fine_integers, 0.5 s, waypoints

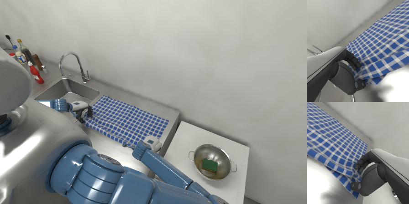R 494 -189 82, 2 1 -100, 100 0 2, 50, tips 21 30 177, 34 103 178, 9 100 178, -14 57 92, -31 57 80. L 523 381 82, 0 -1 -100, -100 -1 0, 53, tips 21 -29 176, 33 -103 178, 9 -104 178, -14 -57 92, -31 -56 81. Camera -10 -437 1149, 63 29 -72, 45 -89 3
49392,-18861,8208,22159,22181,309,5019,2138,3018,17665,3435,10304,17799,864,10030,17762,-1434,5705,9225,-3096,5654,7996,52273,38083,8159,22266,-22133,98,5319,2113,-2879,17631,3315,-10263,17772,904,-10393,17768,-1383,-5705,9241,-3066,-5648,8090

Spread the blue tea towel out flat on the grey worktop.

48774,-18864,8174,22162,22184,301,5303,2143,2976,17661,3335,10304,17799,865,10393,17813,-1441,5729,9400,-3006,5656,8336,51668,38086,8143,22279,-22137,84,4166,2203,-4437,17406,3321,-10479,17752,866,-9770,17668,-1383,-5711,8978,-2974,-5636,8193
